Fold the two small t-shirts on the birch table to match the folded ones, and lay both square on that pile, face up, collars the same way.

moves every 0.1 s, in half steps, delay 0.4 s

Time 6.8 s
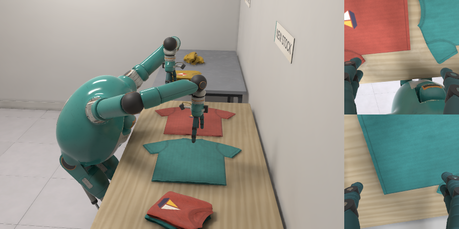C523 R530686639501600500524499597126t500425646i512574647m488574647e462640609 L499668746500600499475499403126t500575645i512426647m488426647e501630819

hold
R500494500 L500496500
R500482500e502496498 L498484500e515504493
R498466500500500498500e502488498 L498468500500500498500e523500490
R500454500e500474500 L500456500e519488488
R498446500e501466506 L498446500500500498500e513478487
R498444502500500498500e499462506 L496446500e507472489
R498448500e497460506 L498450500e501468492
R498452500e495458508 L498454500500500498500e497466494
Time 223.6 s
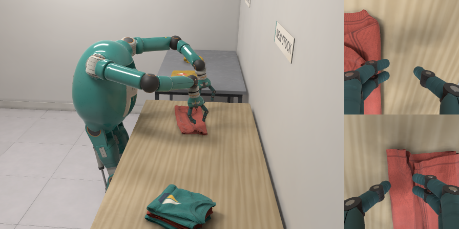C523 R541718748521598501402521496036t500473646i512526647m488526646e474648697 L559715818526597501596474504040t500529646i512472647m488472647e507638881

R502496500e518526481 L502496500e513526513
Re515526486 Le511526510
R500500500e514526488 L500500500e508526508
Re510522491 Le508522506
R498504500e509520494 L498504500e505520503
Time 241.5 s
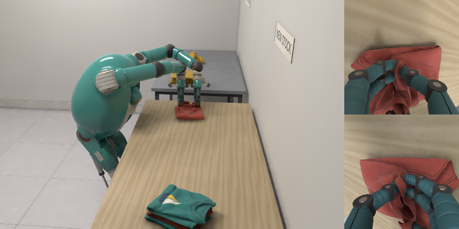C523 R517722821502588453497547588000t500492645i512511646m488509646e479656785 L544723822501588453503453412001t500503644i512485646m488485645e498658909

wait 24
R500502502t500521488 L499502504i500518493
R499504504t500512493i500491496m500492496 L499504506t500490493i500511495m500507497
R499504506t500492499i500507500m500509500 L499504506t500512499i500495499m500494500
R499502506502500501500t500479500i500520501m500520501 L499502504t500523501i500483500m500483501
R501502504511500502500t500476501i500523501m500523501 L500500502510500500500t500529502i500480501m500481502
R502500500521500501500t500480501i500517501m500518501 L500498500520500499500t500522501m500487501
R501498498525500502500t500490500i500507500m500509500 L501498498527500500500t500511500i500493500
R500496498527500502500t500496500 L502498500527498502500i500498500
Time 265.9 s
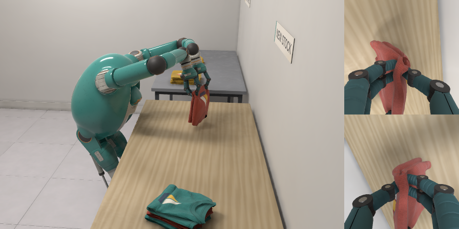C523 R535681754534592480417540539004t500492645i512513646m488513646e482627698 L549682779534592480583461460004t500506644i512486646m488485646e520637865

R511500485499482496500e485496479 L495500495499482494500
R511500487499484494500e487500481 L495500495499484496500
R509500487499486496500 L497502497499486496500
R506500492500492498500 L500500498500490498500
R501500498
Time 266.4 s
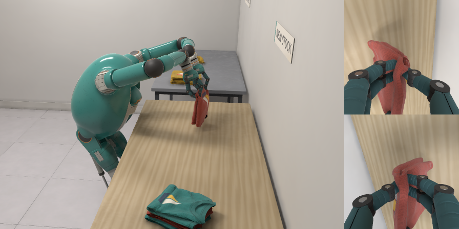C523 R538681750541590485413544522004t500492645i512513646m488513646e479627692 L548681777542590485587456477003t500506644i512486646m488485646e521635861

R500500498500500500500
hold
hold
hold
hold
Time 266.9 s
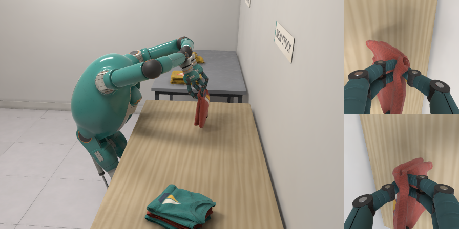C523 R540681748545589488412546514004t500492645i512513646m488513646e477628690 L547681776545589488587454485003t500506644i512486646m488485646e521635859

hold
hold
hold
hold
hold
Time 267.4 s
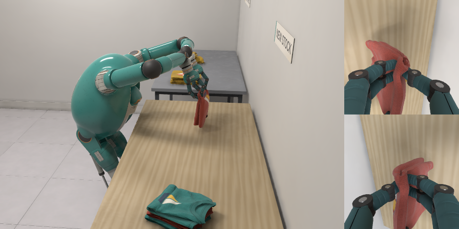C523 R540681748545589488412546514004t500492645i512513646m488513646e477628690 L547681776545589488587454485003t500506644i512486646m488485646e521635859

hold
hold
hold
hold
hold
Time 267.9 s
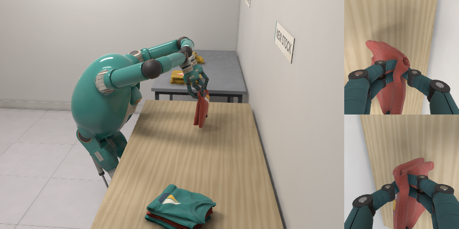C523 R540681748545589488412546514004t500492645i512513646m488513646e477628690 L547681776545589488587454485003t500506644i512486646m488485646e521635859

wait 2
R500496500 L500498502
R500482500e501504496 L499484502500500498500e500500502
R498462499500500498500e500502498 L499462502e496494499
R498444499499500496500e494484499 L499444502501502498500e489476498
R496438501e491476506 L499436502501502498500e485468497
R496444501500502498500e490476509 L497444503500500498500e483470498
R500454498e484474510 L499454502e479468499
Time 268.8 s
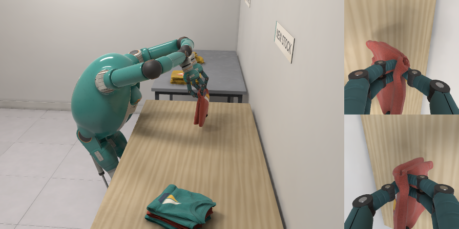C523 R540677748546588488413547514004t500492645i512513646m488513646e477628690 L547677776546588488587453486003t500506644i512486646m488485646e520634859

R501462498e480472511 L500462502e475466498
R501472498500500502500e479478515 L502472501e473472498
R501492498501500504500e480490517 L504494501501500504500e470484497
R506514499501502506500e487508513 L507514502501500506500e480502495
R506520499 L507520502503502505500
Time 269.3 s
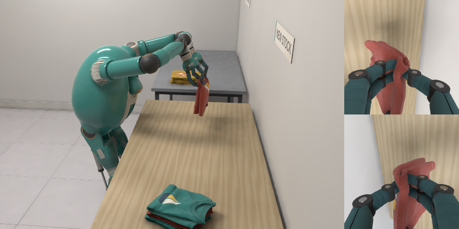C523 R539662748548587487414549514004t500492645i512513646m488513646e475622691 L546662776548587487586451486003t500506644i512486646m488485646e517626858

R503520497501500504500
hold
L499492502
hold
hold
